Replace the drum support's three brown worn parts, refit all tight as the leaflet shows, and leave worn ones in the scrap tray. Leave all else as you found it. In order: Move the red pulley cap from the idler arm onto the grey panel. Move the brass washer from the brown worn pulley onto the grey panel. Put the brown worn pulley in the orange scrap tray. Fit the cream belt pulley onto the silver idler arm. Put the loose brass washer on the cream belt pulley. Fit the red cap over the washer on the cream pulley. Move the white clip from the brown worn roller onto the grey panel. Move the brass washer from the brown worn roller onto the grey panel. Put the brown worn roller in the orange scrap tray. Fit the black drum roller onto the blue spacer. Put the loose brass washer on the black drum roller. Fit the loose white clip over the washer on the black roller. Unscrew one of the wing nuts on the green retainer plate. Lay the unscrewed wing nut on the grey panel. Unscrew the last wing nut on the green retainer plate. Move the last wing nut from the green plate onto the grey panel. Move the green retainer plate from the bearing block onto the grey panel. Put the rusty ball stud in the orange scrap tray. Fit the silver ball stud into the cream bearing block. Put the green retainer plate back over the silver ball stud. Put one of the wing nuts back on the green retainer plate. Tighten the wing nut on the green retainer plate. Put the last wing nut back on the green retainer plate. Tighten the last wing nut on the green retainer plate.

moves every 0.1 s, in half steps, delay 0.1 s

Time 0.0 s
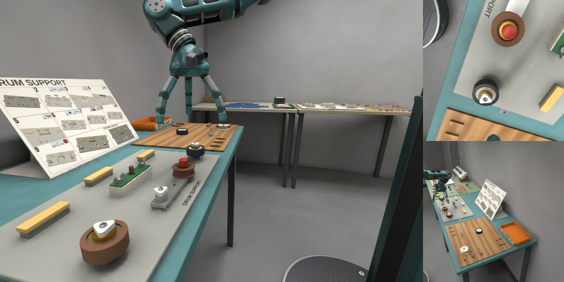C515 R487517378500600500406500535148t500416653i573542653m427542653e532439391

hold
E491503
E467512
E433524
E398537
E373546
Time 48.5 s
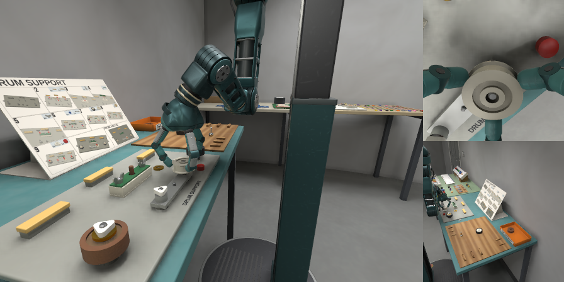C515 R483548367499600501600501493053t500464645i530517642m470517642e527513422

R500514500
R500506500
hold
hold
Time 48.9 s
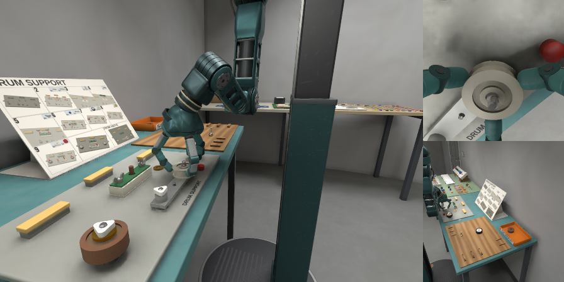C515 R483550367499600500600501493053t500464645i530517642m470517642e527513422

hold
R500500500t500504499i497498499m503498499
R500502500t500500499i499500500m501500500
Rt500499501i501500501m499500501
R500500500t500499502i501501503m499501503
R500490500t500498504i502501504m498501504
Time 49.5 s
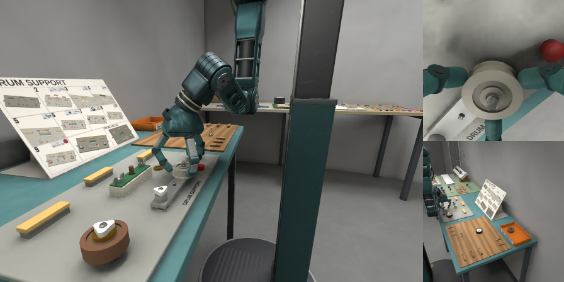C515 R483550367499600500600501493056t500462646i531518643m469518643e527513423

R500478500t500498504i502501505m498501505
R500466500i502501504m498501504
R500458500t500498501i502501502m498501502
R500460500t500499499i502501501
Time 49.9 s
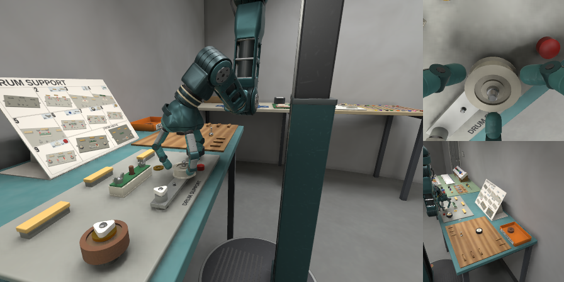C515 R483545367499600500600501493062t500460650i534519648m466520648e526513421

R500468500500500498500t500499499m499501500
R500482500
hold
Rt500500499
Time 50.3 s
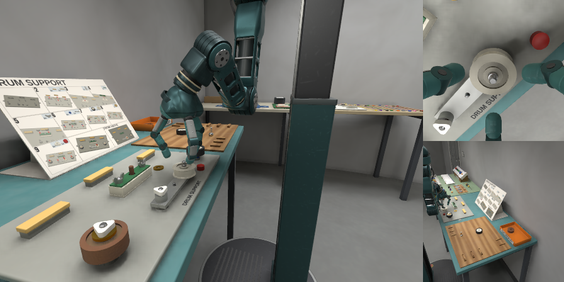C515 R483540367500600500600500493064t500459649i535520649m465520648e525513419

hold
R499500502t500501497i498499496m502499496
R486498512t500506493i493496489m507496489
R471494524t500512489i490494489m510494489
R452490539t500511491i491495492m509495492
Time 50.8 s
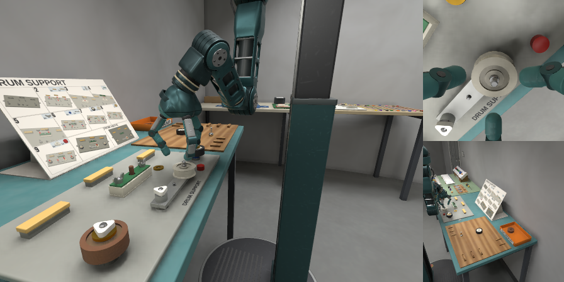C515 R480539369500600500600500493049t500466642i528516640m472516639e525513419

R437488551i498499497m502499497
R426488558t500503498i497499499m503498499
R426496560t500500502m501499499
R445526545t500494506i495497498m505497498
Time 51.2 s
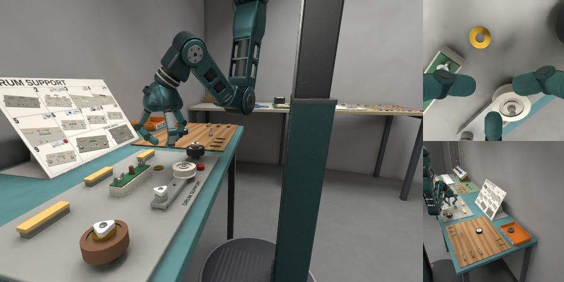C515 R466537380500600500600500493038t500472637i524514636m476514636e522513421

R469558524t500495502i499499500m501499500
R490564509t500503497m499500501
R499550502m499501501
R500526500
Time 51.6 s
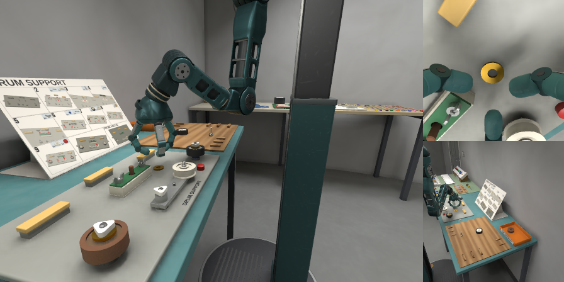C515 R462548384500600500600500493037t500472637i522513636m477513636e524513425

hold
hold
hold
R502516500
R500532500
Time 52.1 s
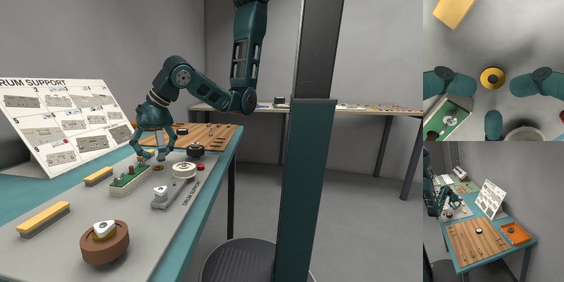C515 R462550384500600500600500493036t500473636i522513636m477513636e525513426

R500530500
R500518500
R500514500
R500516500
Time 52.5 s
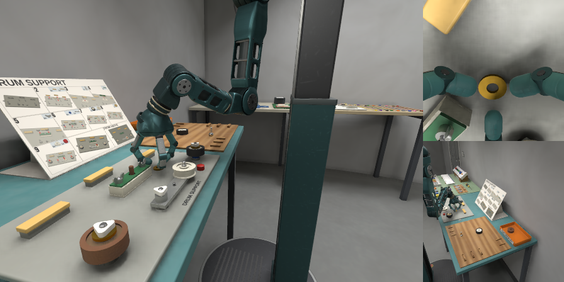C515 R462555384500600500600500493036t500473636i522513636m477513636e526513426

R500512500
hold
hold
hold
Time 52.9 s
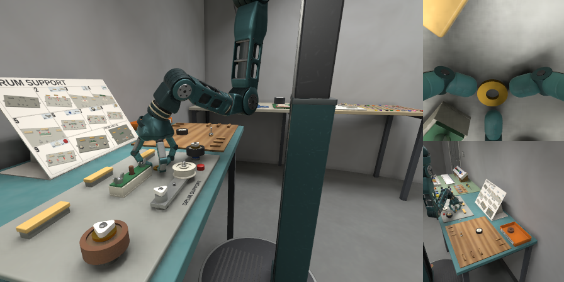C515 R462557384500600500600500493036t500473636i522513636m477513636e526514427

Rt500505500i496498500m504498500
hold
Ri496498500m504498500
Rt500503500i496498500m504498500
Rt500503500i496498500m504498500
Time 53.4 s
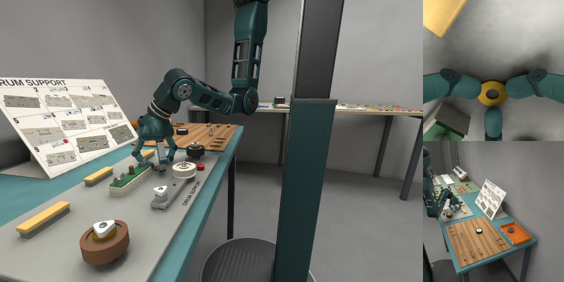C515 R462557384500600500600500493026t500479636i518511636m482511636e526514427

Rt500503500i496498500m504498500
Rt500500499i499499499m501499499
Rt500502497i495497496m505497496
Rt500505496i492495494m508495494
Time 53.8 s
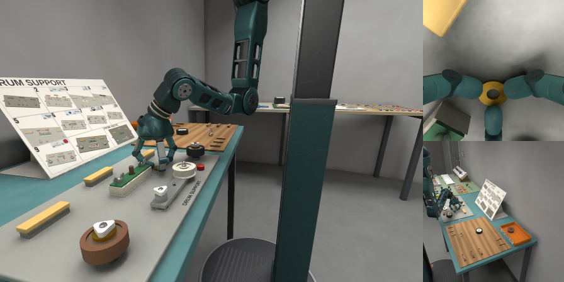C515 R462557384500600500600500493024t500479636i517510637m483510637e526514427

Rt500506496i491495494m509495494
R500490500m508495495
R500476500
R500450500
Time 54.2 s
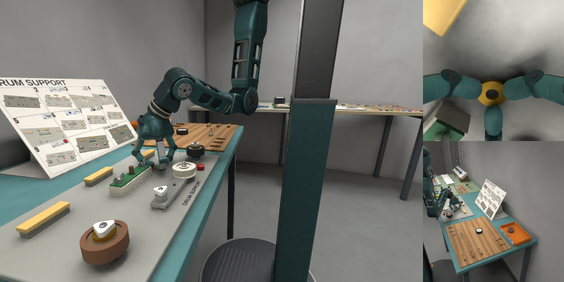C515 R462555384500600500600500493023t500479636i517510636m483510636e526513426

R500426500
R517424485
R550450461
R574478440
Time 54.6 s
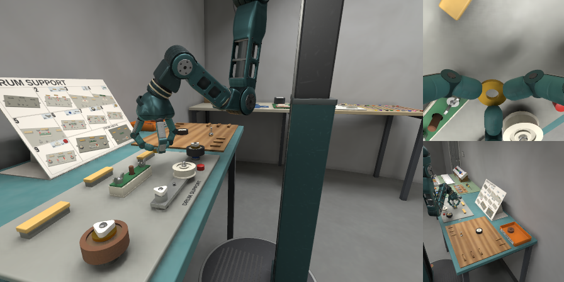C515 R466542380500600500600500493023t500479636i517510636m483510636e524513423

R582494434
R574500442
R555500455
R532500473
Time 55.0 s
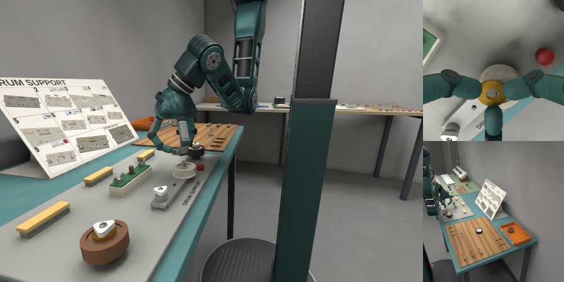C515 R482541368499600500600501493023t500479636i517510636m483510636e526513420

R514500488
hold
R500500500500500498500
hold
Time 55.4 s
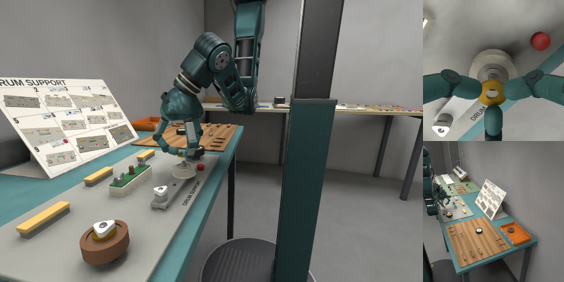C515 R483541367500600500600500493023t500479636i517510636m483510636e526513419

hold
R500510500
R500520500
R502522501
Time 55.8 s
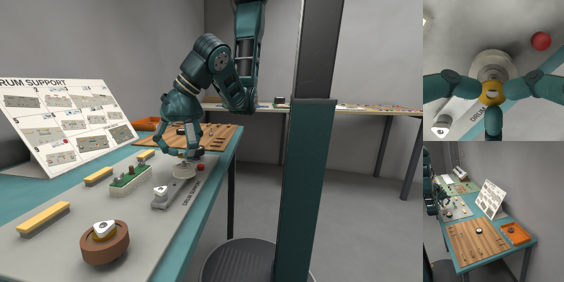C515 R483543367500600500600500493023t500479636i517510636m483510636e526513420

R502518500
R500516500
R500516500i492494495m507494495
R500514500i492494495m507494495
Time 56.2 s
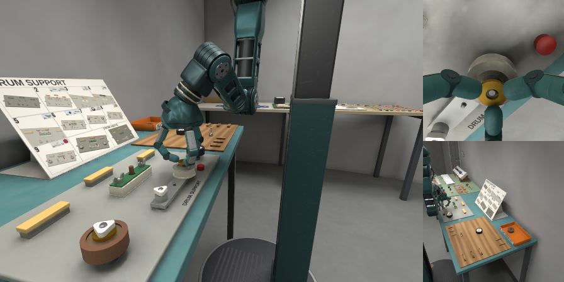C515 R483546367500600500600500493023t500479636i517510636m483510636e526513421

R500512500i493494495m507494495
Ri493494495m507494495
Ri493494495m507494495
Ri493494495m507494495
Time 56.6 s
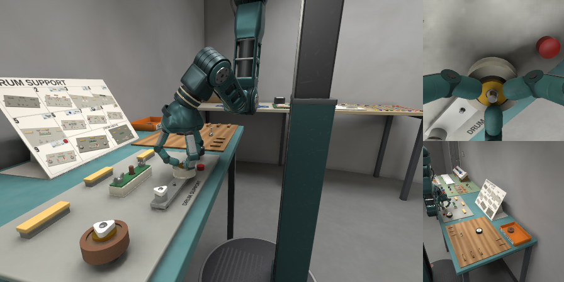C515 R483548367500600500600500493023t500479636i517510636m483510636e527513422

Ri493494495m507494495
Rt500505497i494495496m505495496
R500502500t500502499i498498499m502498499
Rt500499500i501500500m499500500
Rt500498500i501501500m499501500
R500500500t500497500i502501500m498501500
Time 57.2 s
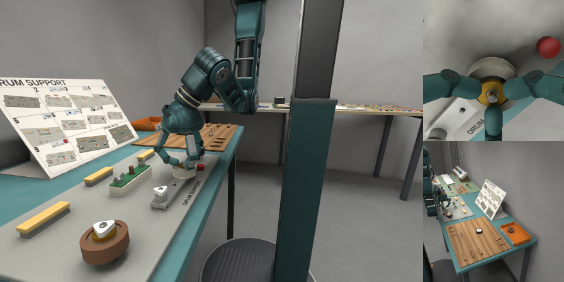C515 R483548367500600500600500493024t500478636i517510636m483510636e527513422

R500484500t500497500i503502500m497502500
R501468504i504502500m497502500
R514462523
R528470546
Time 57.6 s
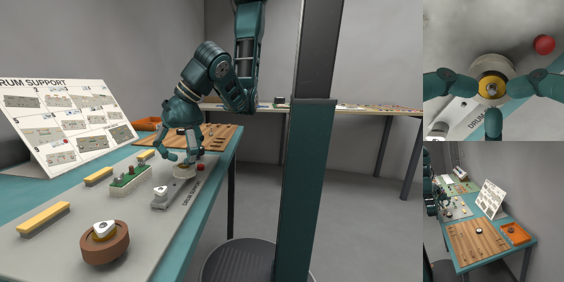C515 R484543368500600500600500493031t500475636i521512636m480512636e527513422

R541494566
R545518571
R534536551
R514540523
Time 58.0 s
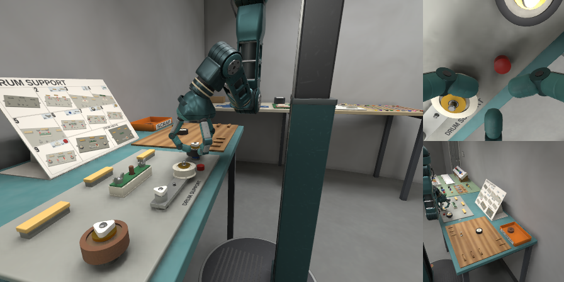C515 R492545381500600500600500493032t500475636i521512636m479512636e533514436

R503530503
hold
hold
hold
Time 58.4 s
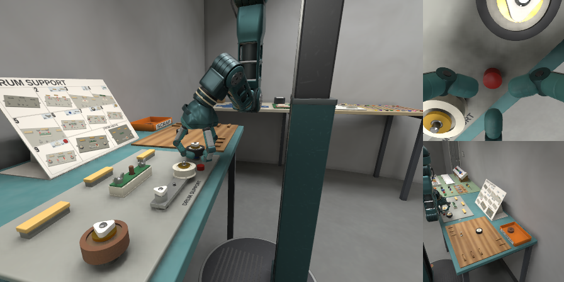C515 R492549381500600500600500493032t500475636i521512636m479512636e534513438

R499512502
R499526502
R500530502
R500522500
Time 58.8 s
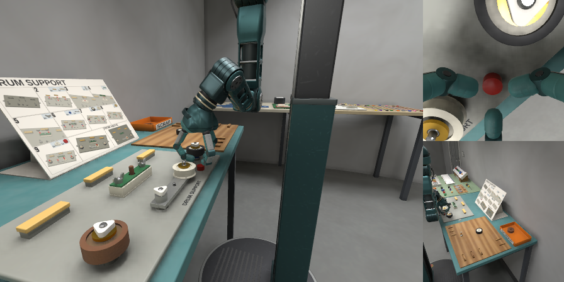C515 R492554382500600500600500493032t500475636i521512636m479512636e535513439

R500518500
R500516500
R500512500
hold
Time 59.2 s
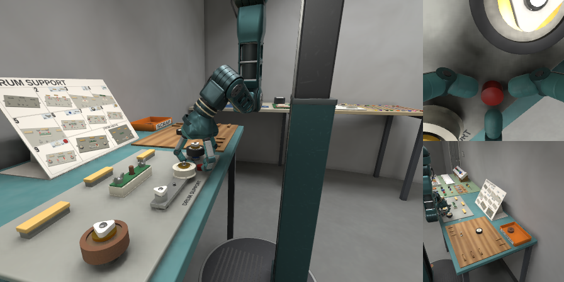C515 R492556382500600500600500493032t500475636i521512636m479512636e535513440

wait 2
Rt500506500i496498500m504498500
hold
Ri496498500m504498500
Rt500503500i496497500m504498500
